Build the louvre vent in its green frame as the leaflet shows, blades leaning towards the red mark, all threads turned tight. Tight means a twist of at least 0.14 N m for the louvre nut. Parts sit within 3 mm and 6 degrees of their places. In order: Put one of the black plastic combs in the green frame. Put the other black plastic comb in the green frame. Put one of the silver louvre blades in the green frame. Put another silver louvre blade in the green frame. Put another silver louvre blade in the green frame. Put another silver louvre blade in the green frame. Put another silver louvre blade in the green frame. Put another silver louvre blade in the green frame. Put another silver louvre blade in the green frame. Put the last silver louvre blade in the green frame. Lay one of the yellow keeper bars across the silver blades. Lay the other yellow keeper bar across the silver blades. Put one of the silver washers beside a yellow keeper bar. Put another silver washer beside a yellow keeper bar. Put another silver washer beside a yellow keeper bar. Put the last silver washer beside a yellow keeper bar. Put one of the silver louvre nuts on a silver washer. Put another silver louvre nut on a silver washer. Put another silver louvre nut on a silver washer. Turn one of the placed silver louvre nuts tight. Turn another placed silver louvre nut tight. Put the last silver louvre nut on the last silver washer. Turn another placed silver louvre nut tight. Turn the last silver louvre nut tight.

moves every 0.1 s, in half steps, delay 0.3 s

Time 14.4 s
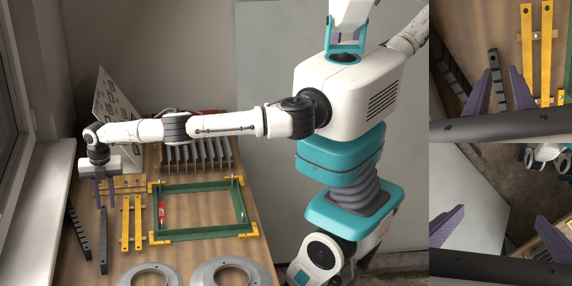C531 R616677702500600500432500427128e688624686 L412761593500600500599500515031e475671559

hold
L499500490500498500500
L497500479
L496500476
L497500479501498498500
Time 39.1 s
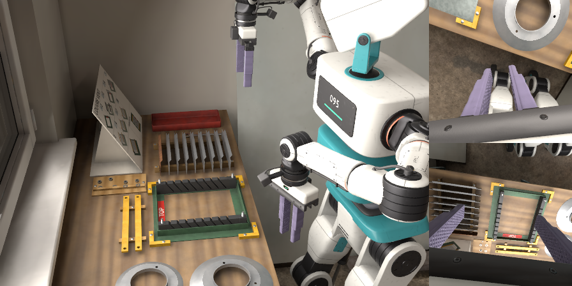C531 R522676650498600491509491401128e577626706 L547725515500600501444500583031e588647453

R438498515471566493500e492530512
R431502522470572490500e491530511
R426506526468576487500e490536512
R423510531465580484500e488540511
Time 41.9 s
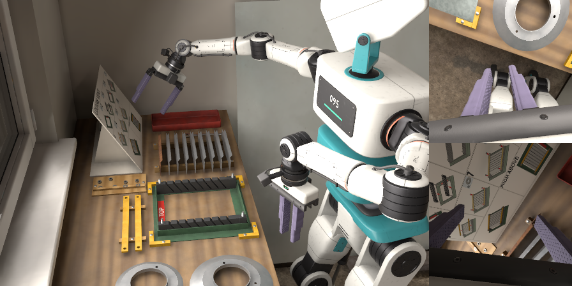C531 R435735714445581481573558536128e542670701 L547725515500600500444500583031e588647453

R491502518497518501500
R497504512497512501500
R497502508498506499500
hold
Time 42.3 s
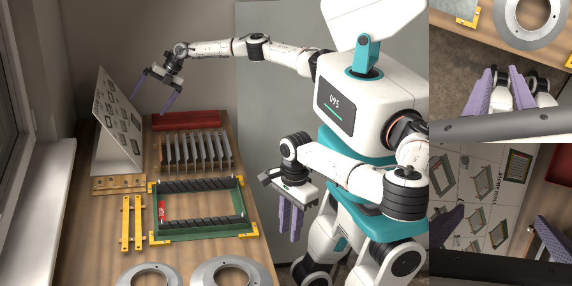C531 R432738721443582491581557514128e539670699 L547725515500600501444500583031e588647453

hold
hold
R517502496502500501460
R538506493502500501460
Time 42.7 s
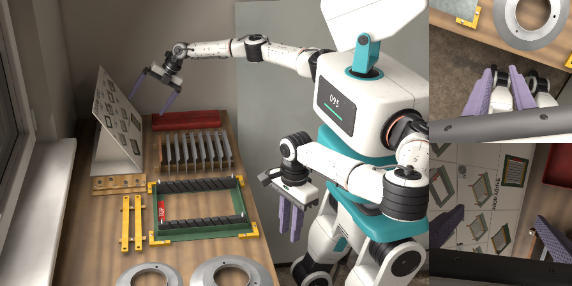C531 R431738723443582493581557510128e538670698 L547725515500600501444500583031e588647453

R569510490500500500460
R591512480498500499460
R610514478500500500460
R619516475500500500460
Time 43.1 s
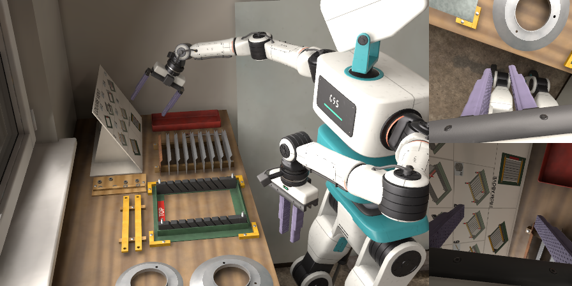C531 R435739722443582494581557511124e544668702 L547725515500600501444500583031e588647453

R624518473498500499460e606458524
R624518473498498499464e601460513
R624518473498498499500
R626518474
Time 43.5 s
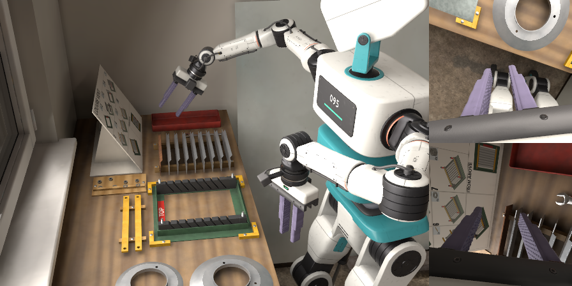C531 R458742718443582494581558510056e566660713 L547725515500600501444500583031e588647453

R624518473
R623518475e582464484
R618524476e571474482
R605530477e557478482
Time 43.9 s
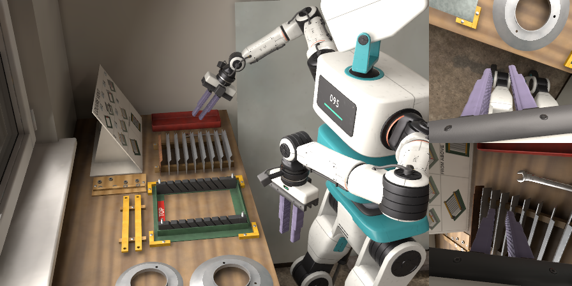C531 R489746712443582494581558510020e591647713 L547725515500600501444500583031e588647453

R570536484e524490492
R532540492
R507528497
R502512501
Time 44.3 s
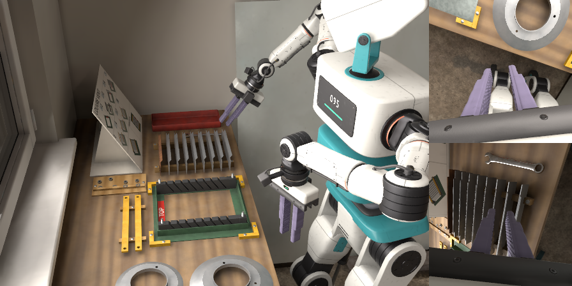C531 R513751707443582494581558510020e603642710 L547725515500600501444500583031e588647453

hold
hold
hold
hold
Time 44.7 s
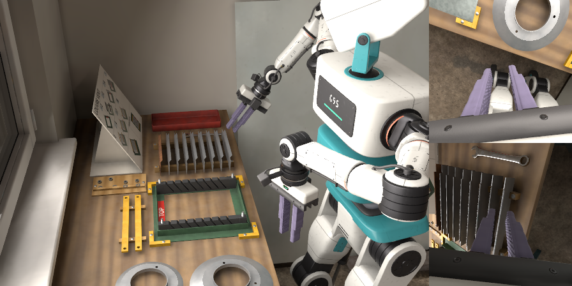C531 R515756707443582493581558510020e601642711 L547725515500600500444500583031e588647453

R496502488499500502500e452470500
R494508480e419456500
R495516475e420470498
R490518465501500503500e423486498
R488524452e431502500
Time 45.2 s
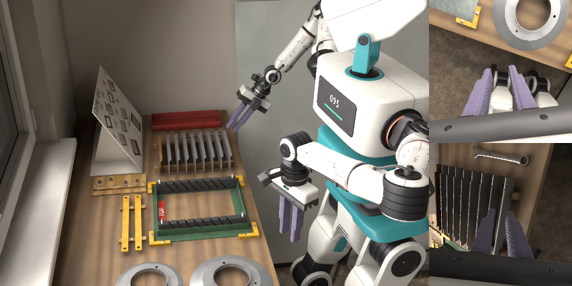C531 R515756705442581493581558510020e592637711 L547725515500600500444500583031e588647453

R487526461501502503500e446514503
R487522472
R488520482
R489516488
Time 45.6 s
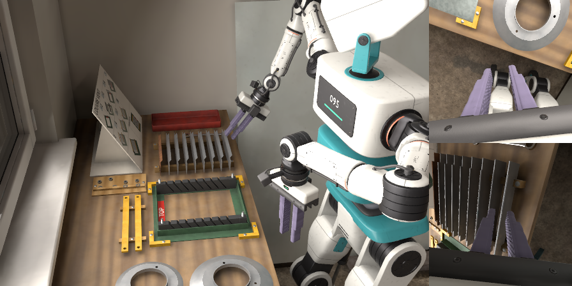C531 R513760698442581493580559510020e580636710 L547725515500600500444500583031e588647453

R494510494
hold
hold
R500498500498500499480
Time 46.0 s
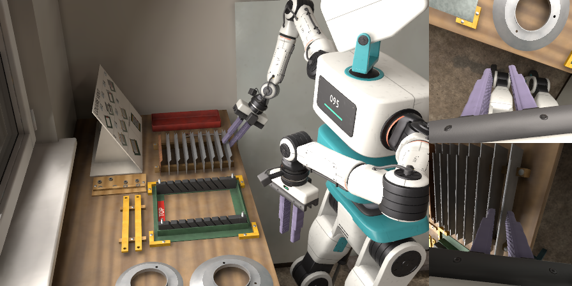C531 R510765693441580494580560510020e573641711 L547725515500600500444500583031e588647453

hold
R500500500500500500500
hold
hold
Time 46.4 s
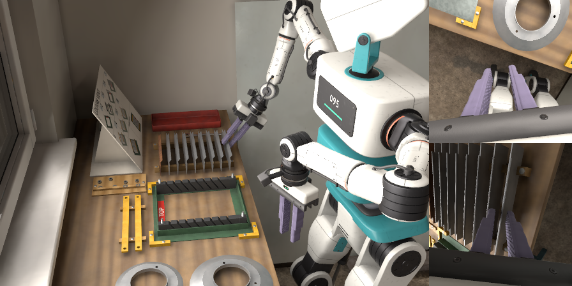C531 R510765693441581493580559509020e573640711 L547725515500600501444500583031e588647453

hold
R497500501e518508505
Re535514508
Re533516507
